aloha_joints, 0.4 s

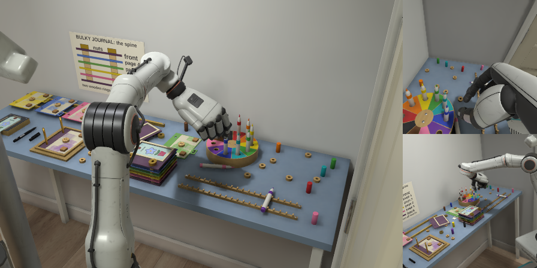R joints -42 14 87 -79 108 103, 593 233 147, 40 0 -92, 12 -99 5, 2, tips 29 48 177, 30 84 178, 8 57 90, -14 54 84, -31 53 78. Torso joints 287. Base. Camera -168 -559 811, 56 65 -52, 75 -66 0
[-0.739, 0.244, 1.515, -1.377, 1.877, 1.803, 0.01, 0.029, 0.048, 0.177, 0.030, 0.084, 0.178, 0.008, 0.057, 0.090, -0.014, 0.054, 0.084, -0.031, 0.053, 0.078, 0.287, 0.000, 0.000, 0.000]

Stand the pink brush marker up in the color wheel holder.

[-0.760, 0.368, 1.394, -1.386, 2.070, 1.964, 0.01, 0.028, 0.047, 0.178, 0.030, 0.084, 0.178, 0.008, 0.056, 0.091, -0.014, 0.054, 0.083, -0.030, 0.053, 0.078, 0.287, 0.000, 0.000, 0.000]
